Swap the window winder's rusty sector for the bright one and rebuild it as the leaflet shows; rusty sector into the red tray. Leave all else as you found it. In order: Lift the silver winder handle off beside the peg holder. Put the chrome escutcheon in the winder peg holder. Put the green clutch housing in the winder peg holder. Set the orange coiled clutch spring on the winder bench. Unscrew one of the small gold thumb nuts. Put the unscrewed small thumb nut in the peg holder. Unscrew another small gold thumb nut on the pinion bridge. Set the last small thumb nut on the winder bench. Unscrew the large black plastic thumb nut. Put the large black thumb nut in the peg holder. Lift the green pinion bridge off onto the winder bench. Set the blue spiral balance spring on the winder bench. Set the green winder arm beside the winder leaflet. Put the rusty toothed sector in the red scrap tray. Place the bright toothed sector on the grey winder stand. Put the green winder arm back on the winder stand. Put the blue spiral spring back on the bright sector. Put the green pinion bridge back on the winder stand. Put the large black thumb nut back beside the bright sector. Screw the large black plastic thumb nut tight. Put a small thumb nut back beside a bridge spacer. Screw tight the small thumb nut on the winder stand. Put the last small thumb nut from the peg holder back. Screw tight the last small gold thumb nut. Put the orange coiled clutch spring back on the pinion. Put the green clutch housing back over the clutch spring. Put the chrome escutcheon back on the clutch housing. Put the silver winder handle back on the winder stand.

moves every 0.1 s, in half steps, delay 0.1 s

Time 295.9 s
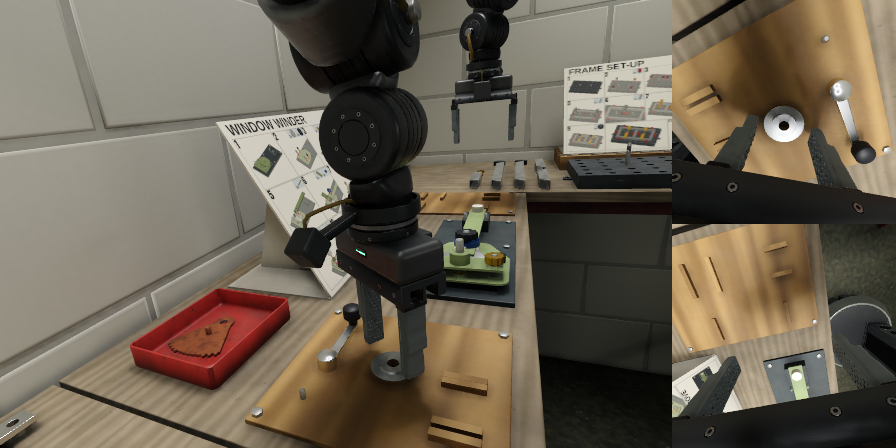C517 R580525462500600500591500458100e636434474 L508560331500600500454500589056e482458287

L500514500
hold
hold
hold
L500500500
L500500500500500500460
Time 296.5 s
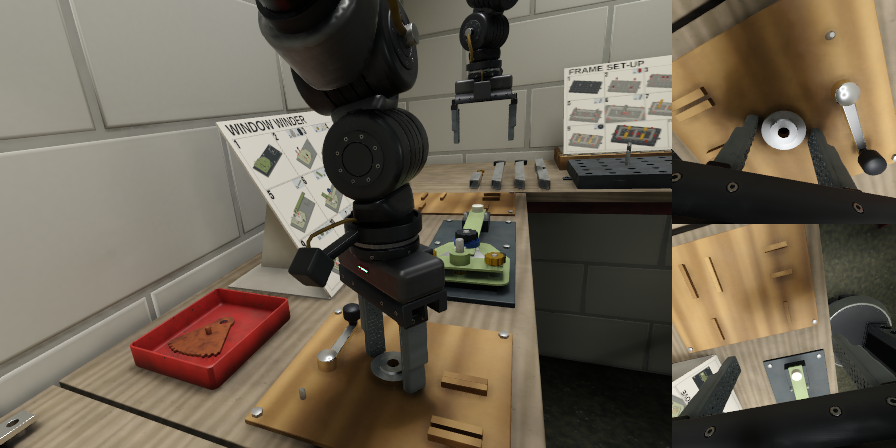C517 R580525462500600500591500458100e636434474 L508564331500600500454500589056e482461287

L500500500500500500460
L500500500500500500460
hold
L500500500500500500460
L500500500500500500490
L500500500500500500490
L500500500500500500490
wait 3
L506482508
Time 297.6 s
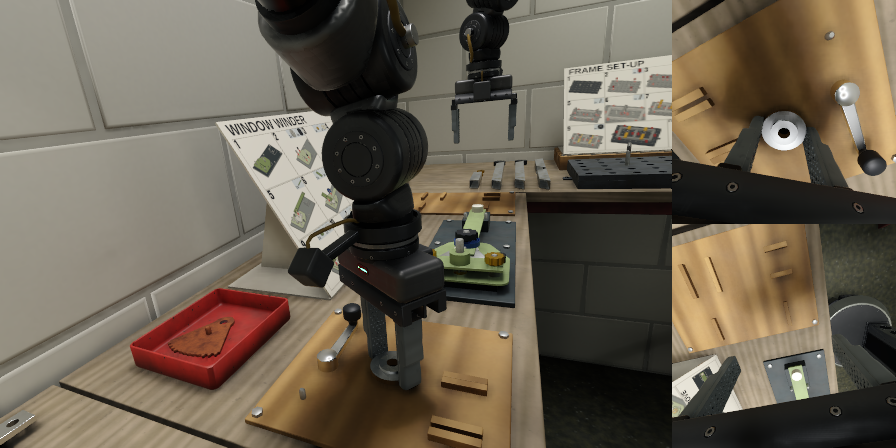C517 R580525462500600500591500458100e636434474 L508564331500600500454500589045e482461287

L514464518
L533454544
L551454567
L563456584e529460609
L566460589
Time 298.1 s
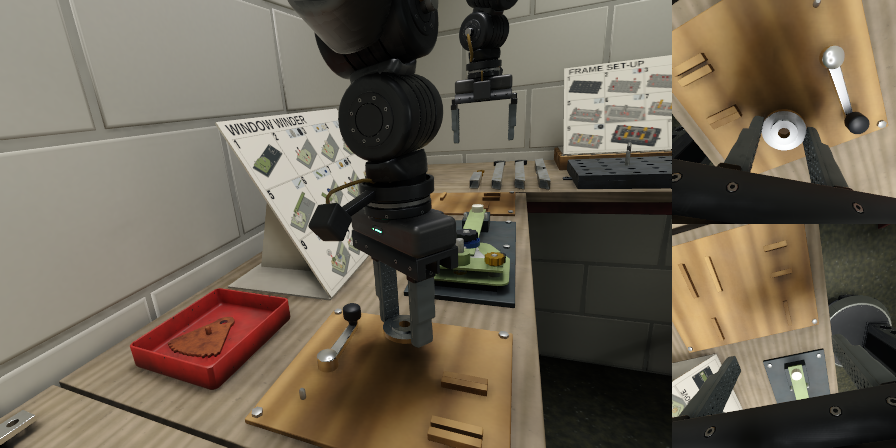C517 R580525462500600500591500458100e636434474 L514555339500600500454500589045e484455297

L566460591
L566460589
L565460586
L565462584
L552478569e548480570
